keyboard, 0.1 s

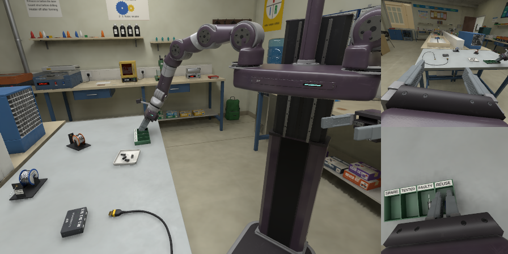R -286 419 1075, -53 83 -16, -27 1 96, 13. L 364 191 466, -99 7 -9, -8 12 99, 94. Base. Camera 444, -1 36 93, 100 3 0

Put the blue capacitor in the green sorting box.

R> d1 r13
